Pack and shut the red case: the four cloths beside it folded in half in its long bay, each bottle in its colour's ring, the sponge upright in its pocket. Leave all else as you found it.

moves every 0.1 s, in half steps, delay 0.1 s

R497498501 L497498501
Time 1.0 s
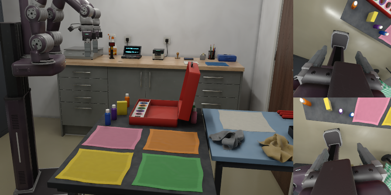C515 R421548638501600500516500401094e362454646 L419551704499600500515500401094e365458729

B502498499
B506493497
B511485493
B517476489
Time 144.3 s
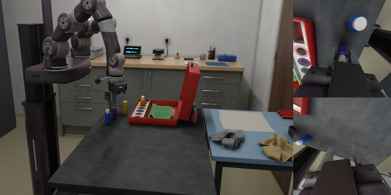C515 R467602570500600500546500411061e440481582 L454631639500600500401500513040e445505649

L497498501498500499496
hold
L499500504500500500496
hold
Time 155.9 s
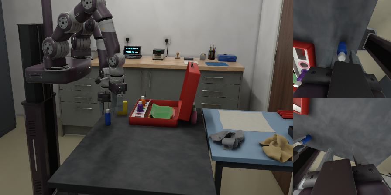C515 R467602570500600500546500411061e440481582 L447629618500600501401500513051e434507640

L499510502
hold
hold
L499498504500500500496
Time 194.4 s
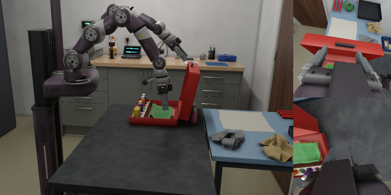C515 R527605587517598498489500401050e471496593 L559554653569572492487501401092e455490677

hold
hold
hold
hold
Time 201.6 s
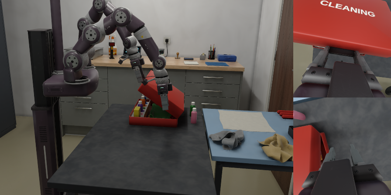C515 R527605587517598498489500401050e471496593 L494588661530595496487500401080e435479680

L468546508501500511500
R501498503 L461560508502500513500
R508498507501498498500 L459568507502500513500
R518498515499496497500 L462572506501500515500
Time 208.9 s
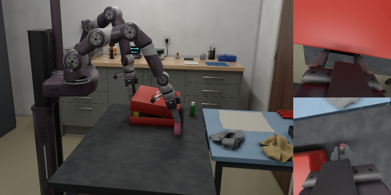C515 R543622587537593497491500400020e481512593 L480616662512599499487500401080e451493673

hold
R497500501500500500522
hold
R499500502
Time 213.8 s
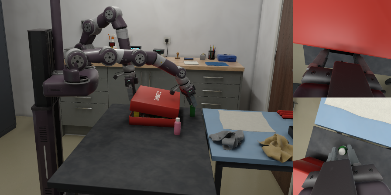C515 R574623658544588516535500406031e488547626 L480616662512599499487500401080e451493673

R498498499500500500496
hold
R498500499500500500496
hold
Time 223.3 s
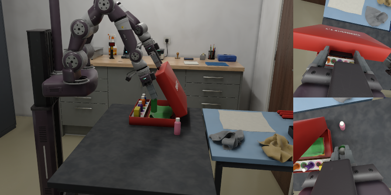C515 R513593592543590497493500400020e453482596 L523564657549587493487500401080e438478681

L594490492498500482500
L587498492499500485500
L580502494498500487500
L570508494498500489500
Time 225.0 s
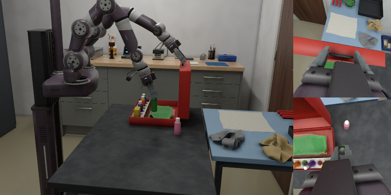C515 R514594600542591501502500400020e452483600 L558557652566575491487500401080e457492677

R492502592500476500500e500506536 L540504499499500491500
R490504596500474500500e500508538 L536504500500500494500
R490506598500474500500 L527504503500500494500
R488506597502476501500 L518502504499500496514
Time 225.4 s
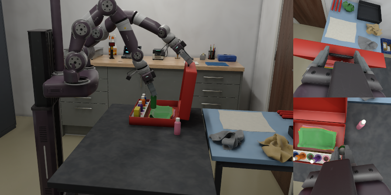C515 R513595615542591507517500401020e452484605 L565558651569572491487500401080e461497676

R487506599502476501500 L507502504
R487506599500476500500 L501502504501500498500
R486508597500476500500
R484510596501476498500
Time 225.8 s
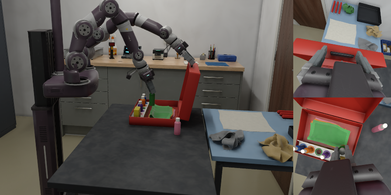C515 R511597636539591515536500407020e453486615 L568559651570571491487500401094e463499676

R480512595501476498500 L496502499
R475514591500476500500 L494504500
R466514586500478500500 L494506500
R458514579500478500500 L494506500
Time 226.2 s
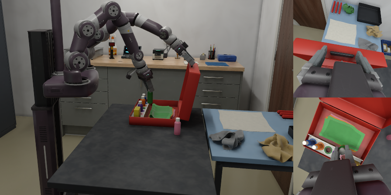C515 R507600653536591521551500414020e453490623 L568559651570571491487500401094e463499675

R453514570501480498500 L494508500
R451518562503482499500 L494506500
R458528547500486500500
R470534532500490500500
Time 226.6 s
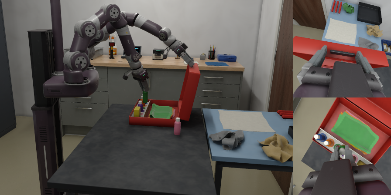C515 R500603665534591526561500421020e452491629 L567561651570570491487500401094e463499675

R479536518500494500500
R488532511
R494522504
R496514501
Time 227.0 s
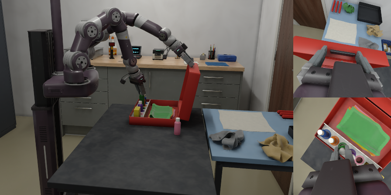C515 R496610670532591527565500424020e454496634 L567561651570571491487500401094e463499675

R496506499500498500500
hold
hold
hold
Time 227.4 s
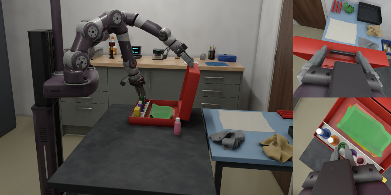C515 R496613670532591528565500424020e454498635 L567561651570571491487500401094e463499675

hold
hold
R496498499
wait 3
R499498504
R498500506
R498502506
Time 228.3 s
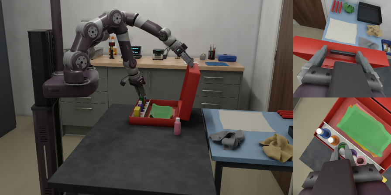C515 R496613670532591528566500424020e454498635 L567561651570571491487500401094e463499675

R497504501
R497506501
R498510499
R498514499
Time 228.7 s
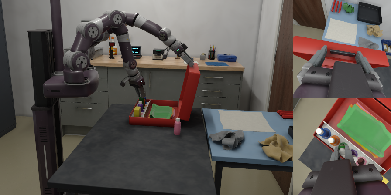C515 R495614671532591528565500424020e455499636 L567561651570571491487500401094e463499675

R498518499
R498520499
R498520499
R496516499
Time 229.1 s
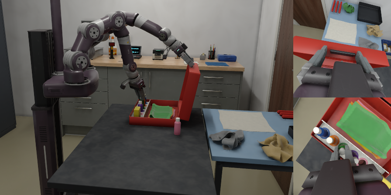C515 R496618671532591528565500424020e457502637 L567561651570571491487500401094e463499675

R497512501
hold
R498502499
hold
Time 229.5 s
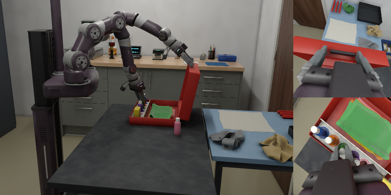C515 R496621671532591528565500424020e458504638 L567561651570571491487500401094e463499675

hold
hold
R498498499500500500520
hold
hold
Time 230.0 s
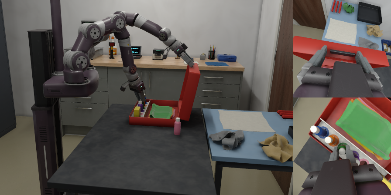C515 R495621670532591528565500424039e458504638 L567561651570571491487500401094e463499675

hold
R497494501
R497490501
R498478499
R499464497
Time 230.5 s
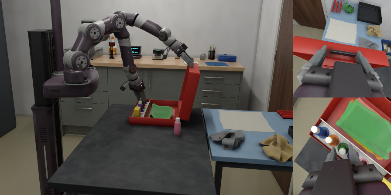C515 R495620671532591528565500424040e457502637 L567561651570571491487500401094e463499675

R504454489500502500503
R509452474500506500500
R516458455500512500500e497466467
R522470436500518500500e504474463
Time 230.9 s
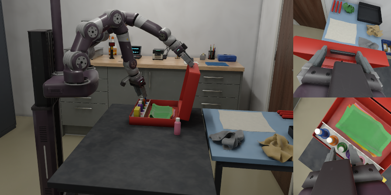C515 R497612668532591527564500423043e455497633 L567561651570570491487500401094e463499675

R529480423497522501500e509482461
R531484416497524501500e509488456
R532486414500526500503e511490455
R531490411500526500500e515492456
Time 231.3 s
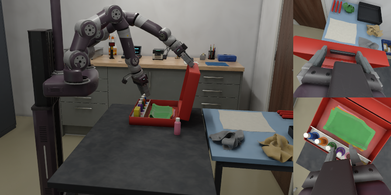C515 R502607653535591522552500415043e455492625 L567561651570571491487500401094e463498675

R533494410497526501500e517496457
R535496411497526501500e517500457
R535498411497528501500e519502458
R538498409499528502500e519504458
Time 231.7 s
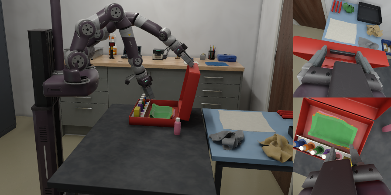C515 R509606636538591515536500407046e458491616 L567561651570571491487500401094e463498675

R538500409499526502500e521506457
R536500409499526502500e521508457
R536500409499526502500e523510457
R539502410499524502500e521516457
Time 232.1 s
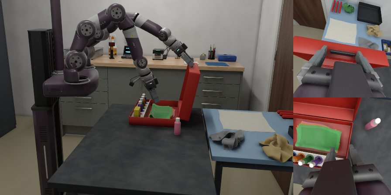C515 R516606618538592507518501402046e462491608 L567561651570570491487500401094e463498675

R544504414499522502500e517522457 Le504504501
R548504417499520502500
R551506425500518500500
R554516436500514500500
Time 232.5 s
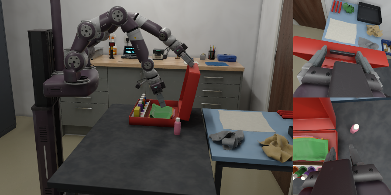C515 R527607599537593500500500400046e467496598 L567561651570570491487500401094e463498675

R555524449498512499500
R552532461498508499500
R543538473499506497500
R533540484
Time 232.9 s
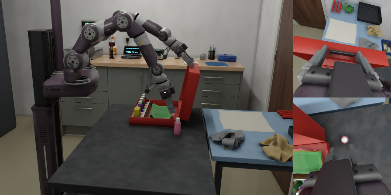C515 R538613589537593498493500400046e475505594 L567561651570570491487500401094e463498675

R524538491
R516534497
R508526501500502500500
R502516501
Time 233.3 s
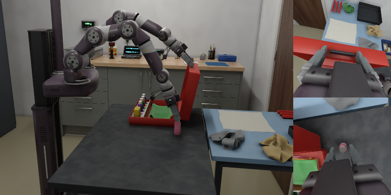C515 R543620587537593497492500400046e479511593 L567561651570570491487500401094e463498675

R499508502
hold
hold
hold
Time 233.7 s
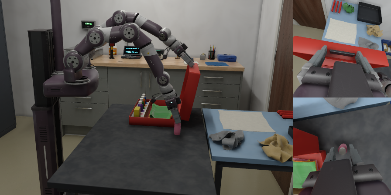C515 R543622587537593497491500400046e480513593 L567561651570571491487500401094e463498675

R497498501500500500496
hold
R498498499500500500496
hold
R497498501498500499496
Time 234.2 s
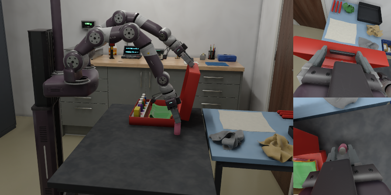C515 R543623587537593497491500400038e480513593 L567561651570571491487500401094e463498675

hold
R499498502500500500496
hold
R497498501500500500496
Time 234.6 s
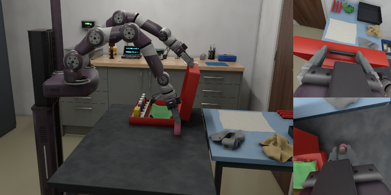C515 R543623587537593497491500400030e480513593 L567561651570571491487500401094e463498675

R497496501
R497496501501498498496
hold
R497498501500500500496
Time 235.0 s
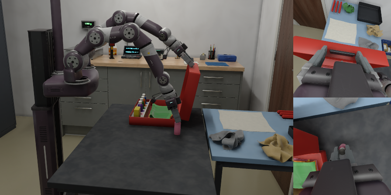C515 R543622587537593497491500400022e480513593 L567561651570571491487500401094e463498675

hold
R499500502500500500496
hold
R497500501
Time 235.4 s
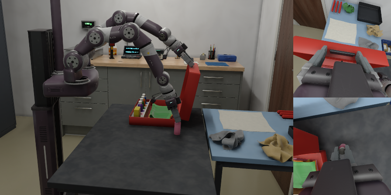C515 R543622587537593497491500400020e480513593 L567561651570571491487500401094e463498675

hold
hold
hold
R497492501
R495482502
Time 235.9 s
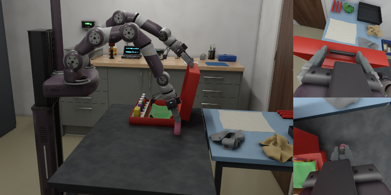C515 R543622587537593497492500400020e480513593 L567561651570571491487500401094e463498675

R493464502
R488450504
R476440513500498500500
R467438522500496500506
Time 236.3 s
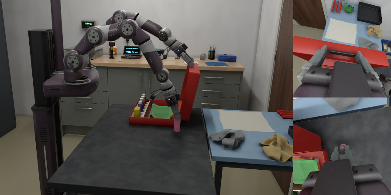C515 R542615588537593497491500400020e476505593 L567561651570571491487500401094e463498675

R457442534500494500500
R449450544499490502500
R444464557499486502500
R444476563500484500500
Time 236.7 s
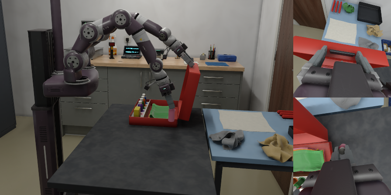C515 R534605594538593498496500400020e469497596 L567561651570571491487500401094e463498675

R446484570500482500500
R449488575500482500500
R450490578501480503500
R450494578501478503500
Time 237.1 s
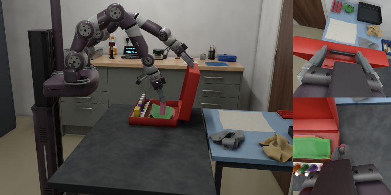C515 R523601607538592503508500400020e462491603 L567561651570571491487500401094e463498675

R452496579500476500500
R453498581500476500500
R454500584500476500500
R455502582500476500500e491494539 Le502504501
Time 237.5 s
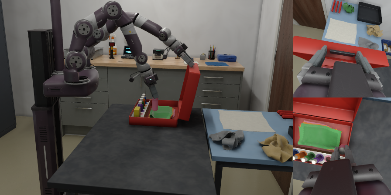C515 R514601622536593509524500403020e457488609 L567561651570571491487500401094e463498675

R451506576500476500500e495494539
R446508570500478500500e493494538 Le503500499
R440512558500480500500
R438518544502482501500
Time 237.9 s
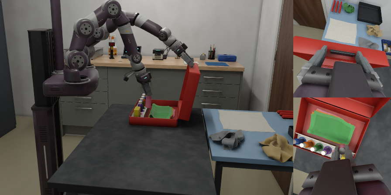C515 R504602637535593514539500408020e455487616 L567561651570571491487500401094e463498675

R445524530502486501500
R457530519500490500500
R471534509500494500500
R484532503
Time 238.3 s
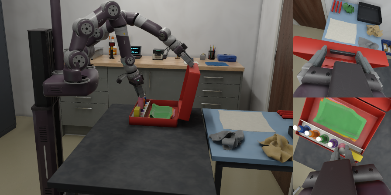C515 R493608643533593518549500413020e454490622 L567561651570570491487500401094e463498675

R493524502
R496514501
hold
hold
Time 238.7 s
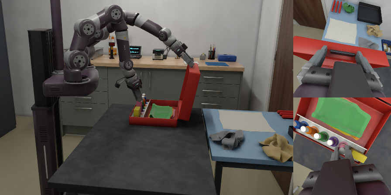C515 R492613644532593519549500413020e456493623 L567561651570571491487500401094e463498675

hold
R498500499
R500504500
R500508500
R498510499
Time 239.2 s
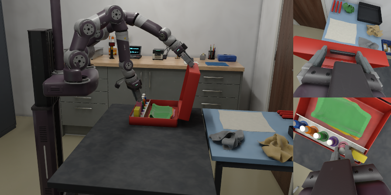C515 R492613643532593519549500413020e457493624 L567561651570571491487500401094e463498675

R496514499
R496518501
R497520501
R497518501
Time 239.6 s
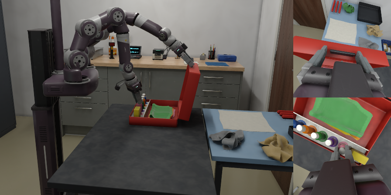C515 R492616643532593518549500413020e459496625 L567561651570571491487500401094e463498675

R498516499
R498512499
R498508499
hold
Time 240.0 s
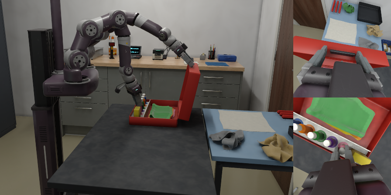C515 R492621643532593519549500413020e461499626 L567561651570571491487500401094e463498675

hold
hold
R498500499500500500510
hold
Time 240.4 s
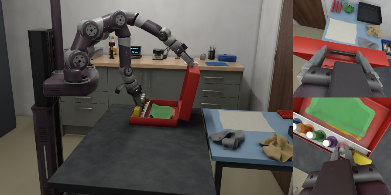C515 R492621643532593519549500413030e461499626 L567561651570571491487500401094e463498675

hold
hold
R497492501
R497482501
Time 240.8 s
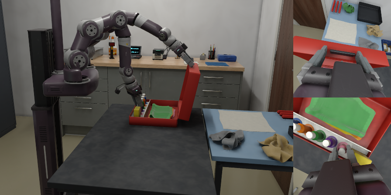C515 R492621643532593519549500413030e461500626 L567561651570571491487500401094e463498675

R496468499500500500503
R493450496
R493438483500504500512
R491436459499510502500
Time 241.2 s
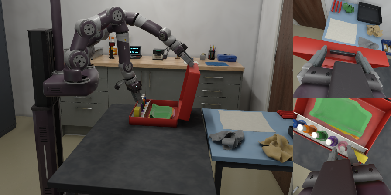C515 R491611642533593518548500412045e455491622 L567561651570571491487500401094e463498675

R490440437497518503512
R491446423497524503500
R489454416499526502510
R488458411499528502500
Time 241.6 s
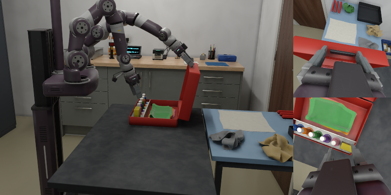C515 R489600627533593513535501406067e446482611 L567561651570571491487500401094e463498675

R489462409499530502509 L496498501500500500493
R489466408497532501500 L496498499
R491470404497536501508 L498498499500500500493
R492472400497538501500e454490463
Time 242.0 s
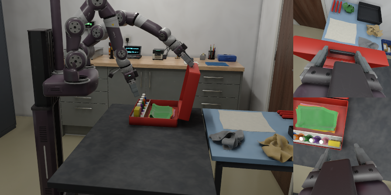C515 R487594612534594506517501401084e440477604 L567561651570571491487500401080e463498675

R493476398499536502506e459496467 L497498501500500500493
R492482400499536502500e472496471 L497498503
R492486406498534499503e487494476
R493492415498530499500e496496480
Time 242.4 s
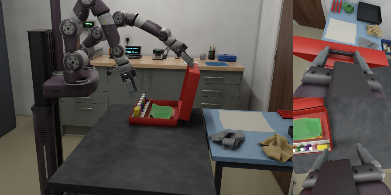C515 R486590591534594497488501401093e431476597 L567561650570571491487500401080e463499675

R492494430498524499500e500500483
R494496449498518499500e502500488 L497498503500500500504
R494498468498510499500e503500492
Re504500495
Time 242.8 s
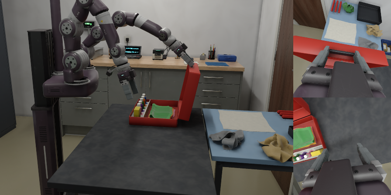C515 R486589581534594492476500403093e431475594 L567561650570571490487500401080e463498675

R496500494499502502500
hold
hold
hold
